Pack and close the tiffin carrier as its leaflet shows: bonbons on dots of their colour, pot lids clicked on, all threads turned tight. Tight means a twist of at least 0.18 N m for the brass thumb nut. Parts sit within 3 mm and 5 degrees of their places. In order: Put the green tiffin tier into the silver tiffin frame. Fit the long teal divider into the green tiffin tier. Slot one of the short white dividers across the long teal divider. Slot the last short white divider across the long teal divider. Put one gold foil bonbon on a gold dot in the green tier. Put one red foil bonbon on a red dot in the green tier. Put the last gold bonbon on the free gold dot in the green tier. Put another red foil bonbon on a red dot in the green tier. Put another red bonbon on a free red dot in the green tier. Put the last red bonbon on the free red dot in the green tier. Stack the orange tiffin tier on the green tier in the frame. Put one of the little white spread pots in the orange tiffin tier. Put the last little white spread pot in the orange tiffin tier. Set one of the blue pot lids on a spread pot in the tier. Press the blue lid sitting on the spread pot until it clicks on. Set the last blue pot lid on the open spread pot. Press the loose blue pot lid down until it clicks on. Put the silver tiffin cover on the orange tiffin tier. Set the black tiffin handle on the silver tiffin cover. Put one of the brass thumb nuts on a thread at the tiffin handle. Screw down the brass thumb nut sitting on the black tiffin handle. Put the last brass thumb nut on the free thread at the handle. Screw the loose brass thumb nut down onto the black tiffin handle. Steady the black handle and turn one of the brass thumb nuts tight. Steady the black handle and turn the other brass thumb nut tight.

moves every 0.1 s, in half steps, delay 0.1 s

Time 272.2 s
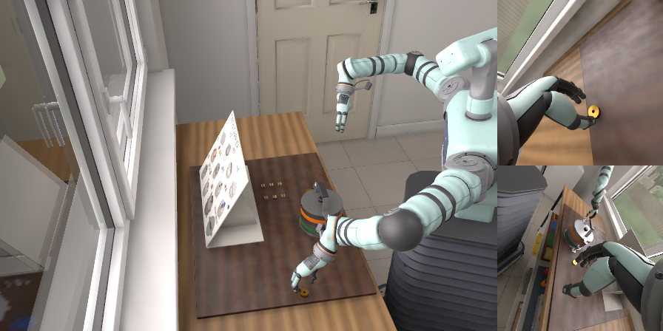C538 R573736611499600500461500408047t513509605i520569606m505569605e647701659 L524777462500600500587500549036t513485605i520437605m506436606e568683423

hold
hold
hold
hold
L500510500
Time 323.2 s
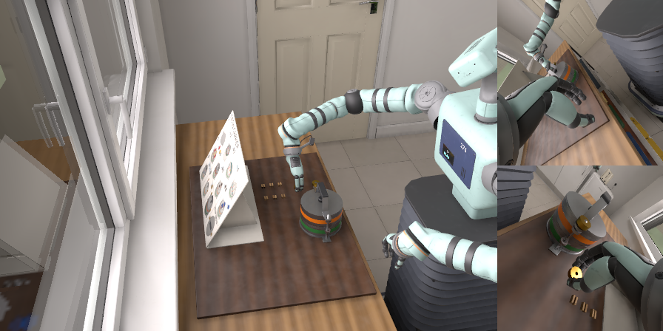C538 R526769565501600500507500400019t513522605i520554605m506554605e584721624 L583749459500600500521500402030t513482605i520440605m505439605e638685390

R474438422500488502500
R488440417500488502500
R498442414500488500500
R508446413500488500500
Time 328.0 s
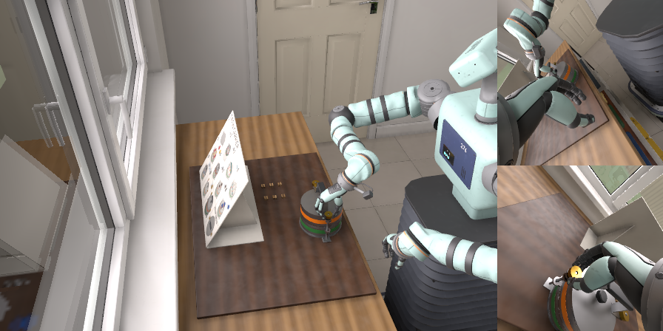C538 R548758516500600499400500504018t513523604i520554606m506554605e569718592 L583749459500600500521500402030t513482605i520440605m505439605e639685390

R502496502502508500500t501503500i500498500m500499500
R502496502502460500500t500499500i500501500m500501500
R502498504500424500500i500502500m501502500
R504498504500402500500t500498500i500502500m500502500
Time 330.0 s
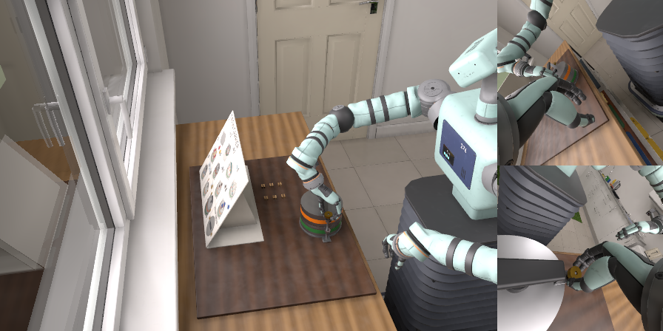C538 R548758516500600500574500432021t513522605i520556605m506556605e567715588 L583749459500600500521500402030t513482605i520440605m505439605e639685390

R502498502500608500500i499497499m500497499
R504498502498608500500e521504569
R504498502498608502500t503508498i499496499m500496499
R504496502498608502500e510496531
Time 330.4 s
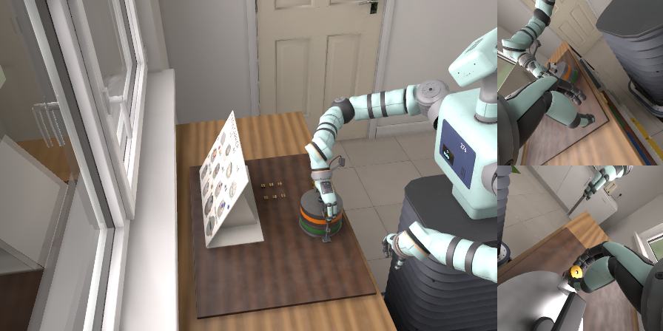C538 R548758516500600501493501400019t512524604i520556605m506555605e572716607 L583749459500600500521500402030t513482605i520440605m505439605e639685390

R504496500498608500500
R504498500498608500500
R504496500500610500500
R504496500500610502500
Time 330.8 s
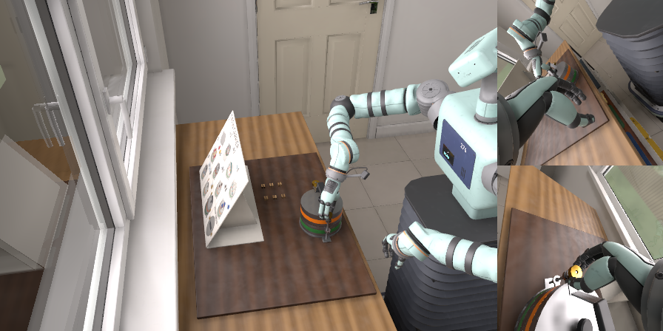C538 R548758516501600501429501429018t512524604i520556605m506555605e572716607 L583749459500600500521500402030t513482605i520440605m505439605e639685390

R502496500500610502500
R502496500500606502500
R502496500500588504500
R500496500502566504500
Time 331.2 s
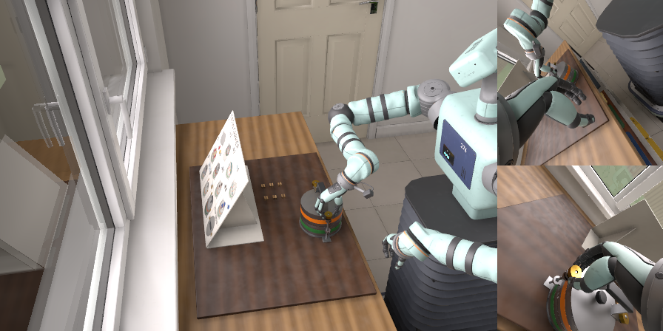C538 R548758516501600500400501507019t512524604i520556605m506555605e567715589 L583749459500600500521500402030t513482605i520440605m505439605e638685390

R500496500502538502500
hold
hold
hold
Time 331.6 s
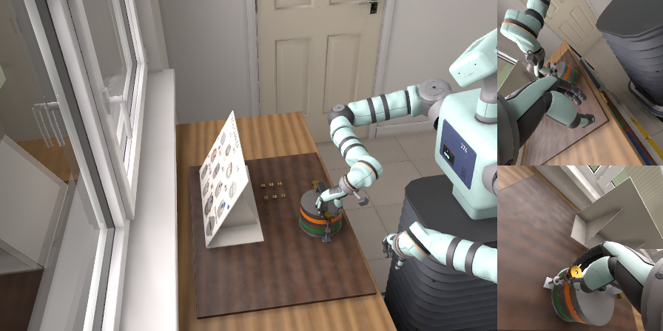C538 R548758516500600501403500524019t512524604i520556605m506555604e566712585 L583749459500600500521500402030t513482605i520440605m505439605e638685390

Rt502504500i500498500m500498500
R498494500500492500500t500501500i500500501m500500501
R498496500500454500500t500499500i500501500m500501500
R500498502498414500500t500499500i500502500m500502500
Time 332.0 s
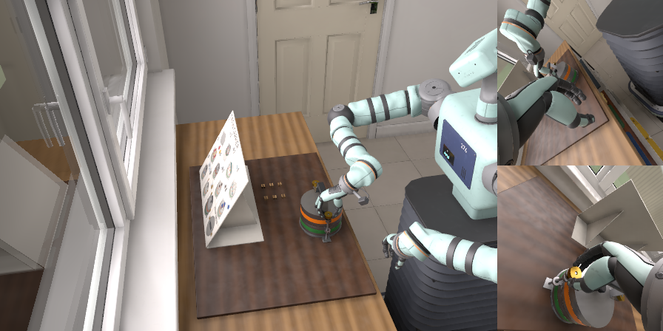C538 R548758515500600501401500517021t512522605i520556605m506555605e566712585 L583749459500600500521500402030t513482605i520440605m505439605e639685390

R502498504498396500500t500499499i500503499m500502499
R502496504498390500500t500499500m500502500
R500496502498388500500i500501500m500502500
R500496502498388500500t500499500
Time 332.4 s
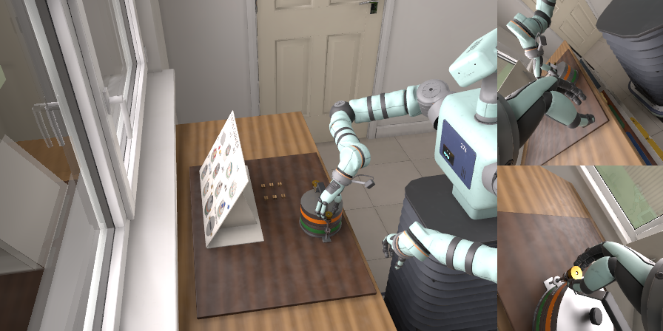C538 R548758516501600501418501442025t512521604i520558605m506558605e571719602 L583749459500600500521500402030t513482605i520440605m505439605e639685390

R500496502498390500500t500499500i500501500m500502500
R500496502498392500500t500498500i500501500
R500496500498392500500
R500496500498390498500t501499500
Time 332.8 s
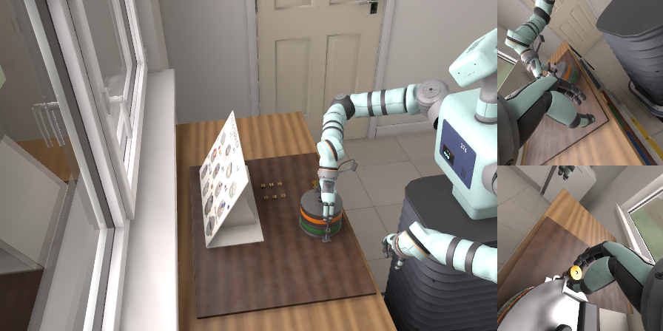C538 R547758516499600501487501401027t512519604i520559605m506560605e573716608 L583749459500600500521500402030t513482605i520440605m505439605e639685390

R502496500500390498500
R504496500500390500500t501503500i500499500m500498500
R504496500498388500500t500505500i500497500m500496500
R502496502500400500500m500496500
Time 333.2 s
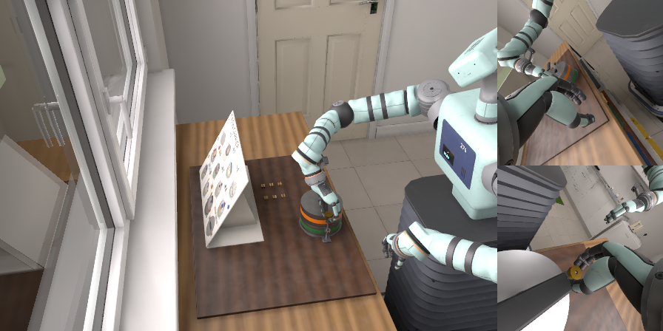C538 R547758516500600500564500423026t513520604i520559605m506559605e569715596 L583749459500600500521500402030t513482605i520440605m505439605e639685390

R502496502500460500500t500504500i500497500m500496500
R502496502502528502500t500499500i500497500m500497500
R502498504502574502500t500502499i500501500m499500500
R502498506500598502500t500506498i500499499m500499499
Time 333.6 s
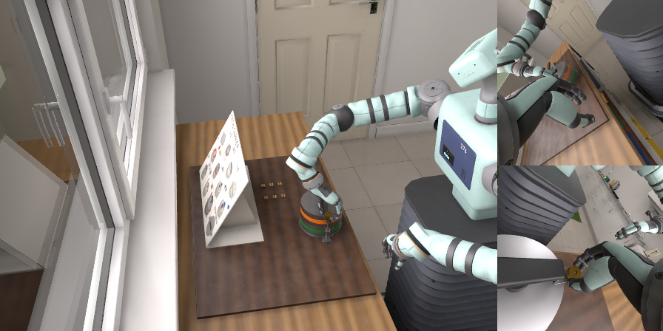C538 R547757515500600500573500432022t513522605i520557605m506555605e567714589 L583749459500600500521500402030t513482605i520440605m505439605e639685390

R502498504500608500500t501510497i499497499m500497498
R502498502500608500500t501508498e519502567
R502498500498608500500
R504496500498608500500
